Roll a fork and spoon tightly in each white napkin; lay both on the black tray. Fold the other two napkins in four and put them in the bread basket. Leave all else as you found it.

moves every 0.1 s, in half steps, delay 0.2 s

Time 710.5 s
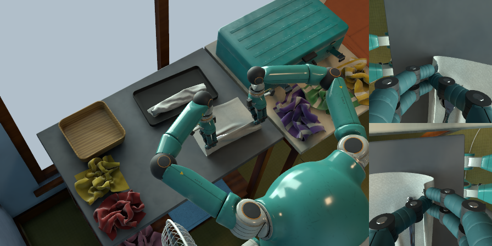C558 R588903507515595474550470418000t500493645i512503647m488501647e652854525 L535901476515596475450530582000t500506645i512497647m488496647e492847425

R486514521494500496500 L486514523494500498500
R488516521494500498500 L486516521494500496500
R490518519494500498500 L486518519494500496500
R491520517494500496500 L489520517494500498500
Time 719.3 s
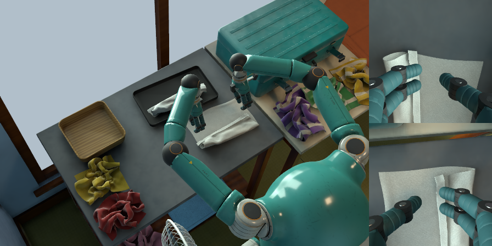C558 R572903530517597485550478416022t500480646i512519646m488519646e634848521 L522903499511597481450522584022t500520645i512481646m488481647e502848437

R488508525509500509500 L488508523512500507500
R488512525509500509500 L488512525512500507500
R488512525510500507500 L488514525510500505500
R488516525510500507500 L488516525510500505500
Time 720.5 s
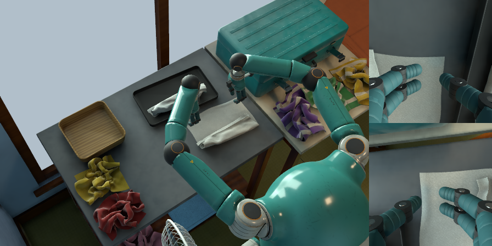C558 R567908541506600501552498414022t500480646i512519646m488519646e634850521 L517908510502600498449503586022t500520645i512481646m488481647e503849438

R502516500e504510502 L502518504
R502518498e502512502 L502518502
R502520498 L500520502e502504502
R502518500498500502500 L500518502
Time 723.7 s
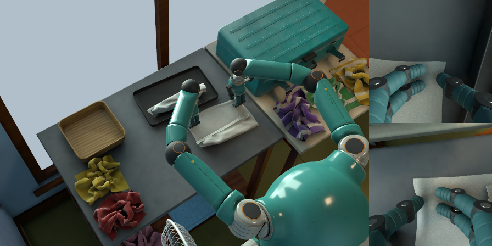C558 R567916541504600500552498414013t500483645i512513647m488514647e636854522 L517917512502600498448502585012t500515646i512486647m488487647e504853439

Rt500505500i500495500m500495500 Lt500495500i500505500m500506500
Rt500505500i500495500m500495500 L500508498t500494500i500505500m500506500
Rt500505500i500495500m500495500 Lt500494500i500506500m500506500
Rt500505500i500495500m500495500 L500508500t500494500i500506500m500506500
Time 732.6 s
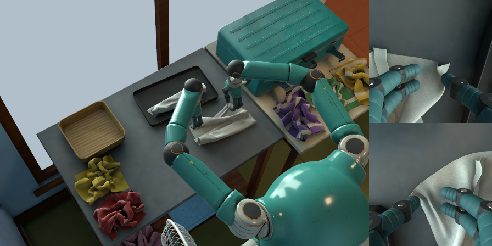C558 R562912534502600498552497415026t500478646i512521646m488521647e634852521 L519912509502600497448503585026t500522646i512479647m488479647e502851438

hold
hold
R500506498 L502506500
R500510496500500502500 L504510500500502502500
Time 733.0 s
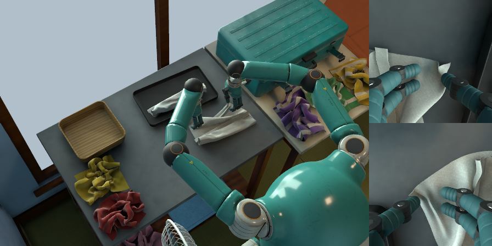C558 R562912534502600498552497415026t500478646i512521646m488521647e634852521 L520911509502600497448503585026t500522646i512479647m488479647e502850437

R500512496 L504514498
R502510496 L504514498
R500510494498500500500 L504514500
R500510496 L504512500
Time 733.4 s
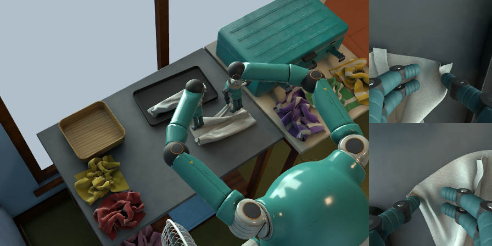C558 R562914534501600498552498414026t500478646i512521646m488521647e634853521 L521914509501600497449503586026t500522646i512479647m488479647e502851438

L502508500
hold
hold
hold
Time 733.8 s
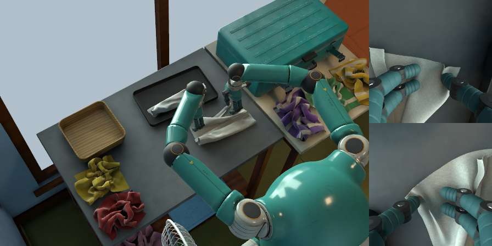C558 R563916533501600497552497415026t500478646i512521646m488521647e634854521 L521916509501600497449503586026t500522646i512479647m488479647e503852438

R500504500 L500502500
R500506500 L500504500
R500506498 L500506500
R500508498 L500508500
L500506500
L500508498
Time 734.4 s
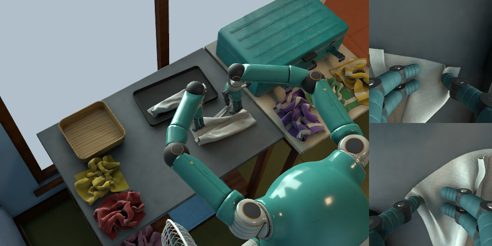C558 R562916533501600497552497414025t500478646i512521646m488521647e635854521 L521916509501600497449503586026t500522646i512479647m488479647e503853438

Rt500499500
hold
hold
hold
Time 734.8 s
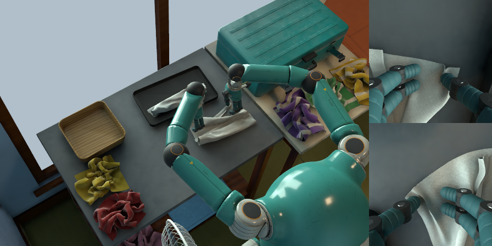C558 R562916533501600498552498414025t500478645i512521646m488521647e635855521 L521917509501600498449502586026t500522646i512479647m488479647e502853438

Rt500504500i500496500m500495500 Lt500495500i500505500m500506500
hold
Ri500495500m500495500 Lt500495500
Rt500504501i500495500m500495500 Lt500495500i500505500m500506500
Ri500495500m500495500 Lt500495500i500505500m500506500
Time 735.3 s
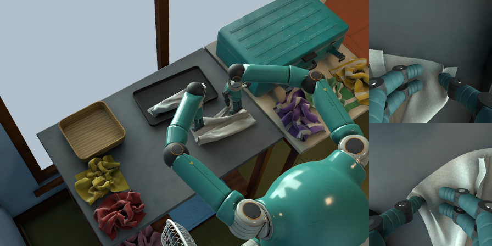C558 R562916533501600498552498414019t500481645i512518646m488517647e635855521 L521917509501600498449502586018t500518645i512483647m488483647e502853438

R502508500t500503501i500495500m500495500 L500506500i500505500m500506500
Rt500504500i500495500m500495500 L500506500t500496500i500505500m500506500
R502508500t500505500i500495500m500495500 Lt500496500i500505500m500506500
Ri500495500m500495500 Lt500496500i500505500m500506500
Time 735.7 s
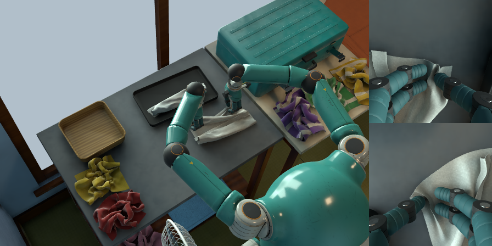C558 R562916533501600498552498414010t500485645i512513646m488512647e635855521 L521917509501600498449503586007t500513645i512488647m488489647e503853438

Rt500504501i500495500m500495500 Lt500496501i500505500m500506500
Rt500504501i500495500m500495500 Lt500496501i500505500m500506500
Rt500504501i500495500m500494500 Lt500496500i500505500m500506500
Rt500505500i500495500m500494500 Lt500494500i500506500
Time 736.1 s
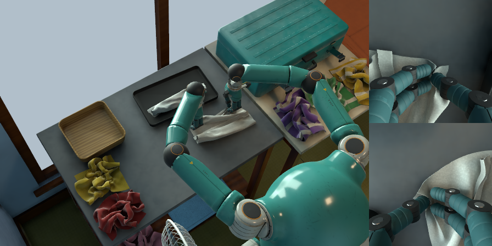C558 R562916533501600497552497414000t500490645i512508647m488507647e635855521 L521917509501600498449503586000t500509646i512493647m488495647e503853438

Rt500505500i500495500 Lt500494497i500505498m500506497
Rt500506497i500494497m500494497 Lt500483492i500513494m500514493
Rt500517491i500486493m500486493 Lt500474485i500520489m500522488
Rt500526484i500479488m500479488 L500506500t500472483i500522488m500524487
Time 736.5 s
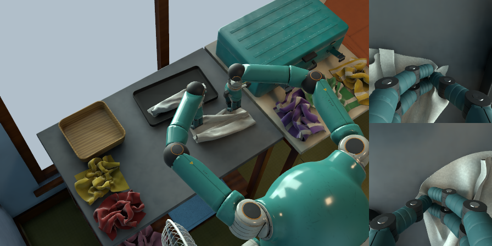C558 R562916533501600497552497414000t500493646i512505648m488503648e635855521 L521916509501600498449503586000t500508647i512495648m488496648e503853438

Rt500527484i500477488m500479488
R500506500
hold
hold
R502508500
L500508500
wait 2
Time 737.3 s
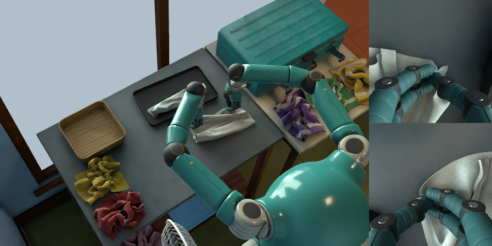C558 R562916533501600497552497415000t500495645i512503647m488501646e634855521 L521916509501600498449503586000t500506646i512496647m488497647e503853438

L498506500
hold
hold
hold
L500508500
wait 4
R504502502 L498500498
R508496505 L498494498
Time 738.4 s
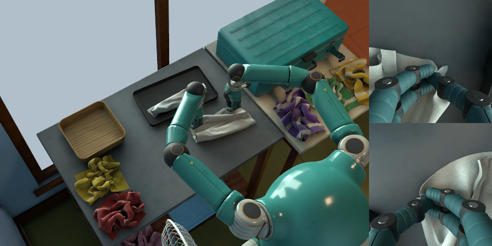C558 R562916533501600497552497414000t500495645i512503647m488501646e635855521 L521916509501600498449503586000t500506646i512496647m488497647e503853438

R510488505 L498488498
R510484505 L500482498
R508482503 L500480496
R510480503500500498500 L500480496
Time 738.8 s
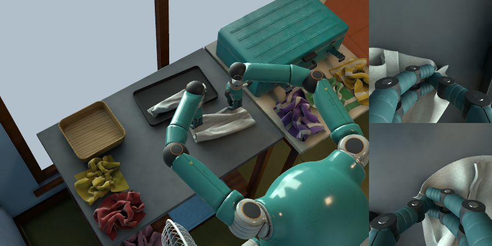C558 R564914533501600497552497415000t500495645i512503647m488501647e636854522 L521915508501600497449503586000t500506646i512496647m488497647e502852438

R512478501 L502478494
R512476497502500498500 L503476490
R515474493502500496500 L507474485
R519474489 L510474479
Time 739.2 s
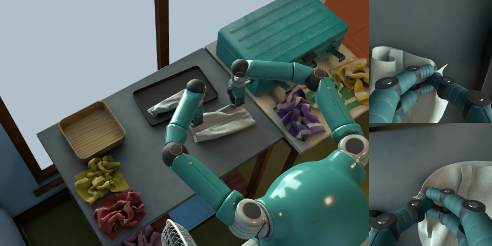C558 R566910534502600497552497414000t500495645i512503647m488501647e638852522 L521910507501600497449503586000t500506646i512496647m488497647e502850437

R519474485500500496500 L510474477
R519476481 L512476477
R520478479 L512478475
R520482477 L514480473
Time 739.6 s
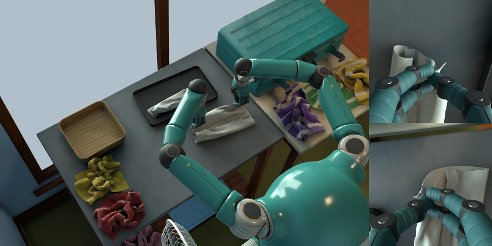C558 R570904531505600499552496414000t500495645i512503647m488501647e640849523 L523905503501600497449503586000t500506646i512496647m488497647e499847434

R520484475 L516482471
R520484471 L518486469
R521486467e522482502 L519488467
R521488467e518484501 L517488467
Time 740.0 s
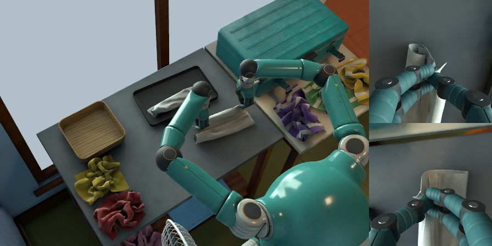C558 R574901526505600499552496414000t500495645i512503647m488501647e645847524 L527900497501600497449503586000t500506646i512496647m488497647e496845430

R514492481e514492501 L510494479
R505500492500500498500e504500500 L505500492498500498500
Re498502500
hold
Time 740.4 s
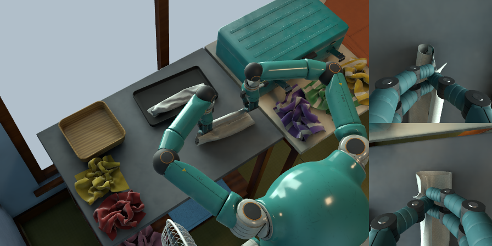C558 R578898521505600499552497414000t500495645i512503647m488501647e649844524 L529898491501600497449503586000t500506646i512496647m488497647e494843427

hold
hold
hold
hold
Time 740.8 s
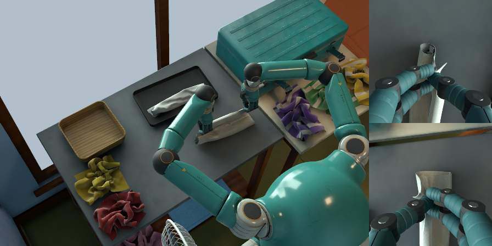C558 R578898521505600499552496414000t500495645i512503647m488501647e648845524 L530898491502600497449504586000t500506646i512496647m488497647e494843427

R505498490 L504500494
R512498479500500502500 L509500489
R514498475 L509500485502498500500
R516500475 L509500485
R514500475500500500500 L509500485
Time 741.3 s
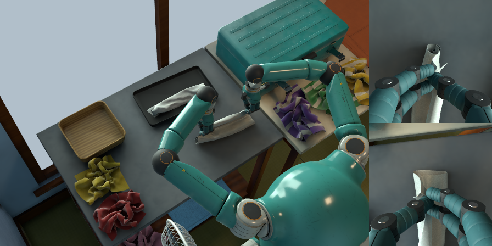C558 R579898518504600499552497414000t500495645i512503647m488501647e650844524 L531899490502600497448504586000t500506646i512496647m488497647e494843426

R514500475 L511502485
R514502477 L511504485
R514506477 L509508485
R512512477 L509512485
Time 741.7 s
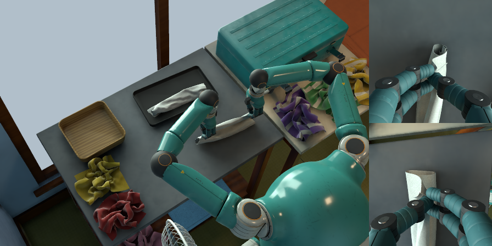C558 R582898512504600499552497414000t500495645i512503647m488501647e652844524 L533899486502600498448503585000t500506646i512496647m488497647e493843424

R512516477 L507516485
R512518479 L507518485
R512518481 L509518487
R511520483 L509518489
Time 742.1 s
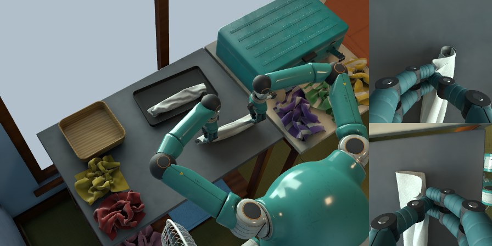C558 R585901507504600499552497414000t500495645i512503647m488501647e654845525 L535901483502600498448503585000t500506646i512496647m488497647e492844423

R511520483 L507518490
R509520485 L505518490
R509520485 L505518490
R509520487 L505518492
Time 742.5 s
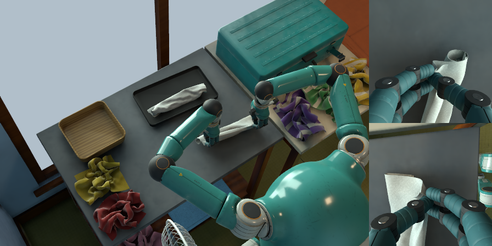C558 R587905504504600499552497414000t500495645i512503647m488501647e655847525 L536905481502600498448503585000t500506646i512496647m488497647e491846422

R507518488e502504500 L504518494
R505518490e500502500 L504518494
R505518492 L502518494
R504518494 L502516496
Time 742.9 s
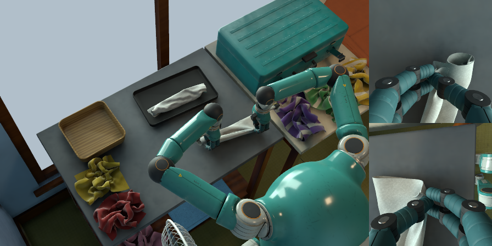C558 R589909501504600499552497414000t500495645i512503647m488501647e656849525 L537909479502600498448503585000t500506646i512496647m488497647e490848421

R504516496 L502516496
R502510498
hold
hold
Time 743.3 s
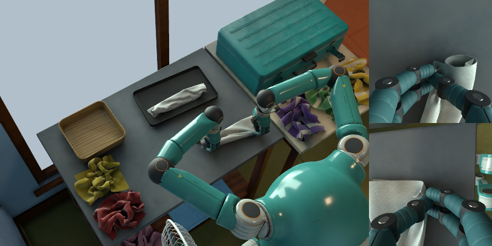C558 R590913500504600499552497414000t500495645i512503647m488501647e657851525 L538913478502600497448503585000t500506646i512496647m488497647e490850421

hold
hold
hold
L498500502
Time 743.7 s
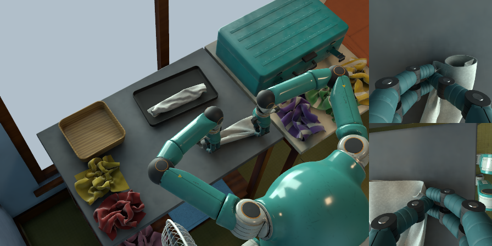C558 R590913500504600499552497414000t500495645i512503647m488501647e657851525 L538913478502600498448503585000t500506646i512496647m488497647e490850421

hold
hold
hold
R500500498t500521487i500484491m500484491 L500502498t500477486i500517490m500518490
Rt500500497i500503498m500504498 L502504498t500496495i500499497m500499497
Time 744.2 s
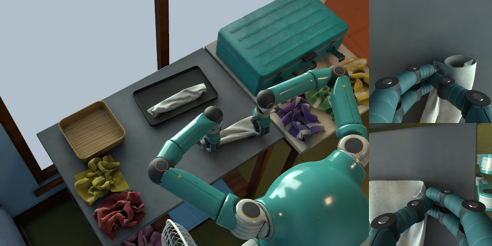C558 R590913500504600499552497414000t500495645i512503647m488501647e657851525 L538913478502600498448503585000t500506646i512496647m488497647e490850421

R500502498t500478500i500524500m500525500 L502502496500502502500t500519500i500478500m500477500
R500500498t500468500i500531500m500530500 L502500496t500528500i500472500m500471500
R502496496t500467501i500531500m500529501 L502496496t500530501i500471501m500470500
R502492496t500482500i500518500m500519500 L502492494t500516500i500484500m500483500
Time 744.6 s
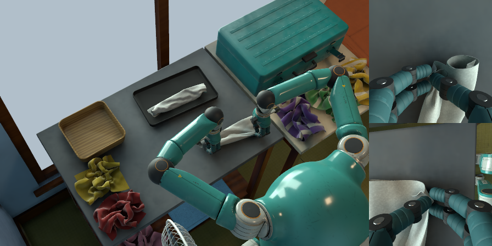C558 R590913499504600499552497414008t500487644i512512646m488511646e657851525 L538913478501600498449503586007t500513645i512488646m488489646e490850421

R504486496t500494500 L503484492m500493500
R504482498i500502500 L502480494i500499500m500499500
R504480498 L500478494t500499500e498482496
R502480498 L498478496
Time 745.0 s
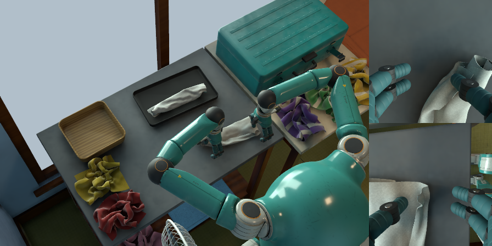C558 R590911499504600499552497414056t500462645i512536646m488535646e657850525 L538911477501600498449502586051t500535645i512467647m488466647e490849421

R500480504 L496476498
R497478514500500502500 L494476502
R496482522498500502500 L490478505
R492482527498500502500 L485480507
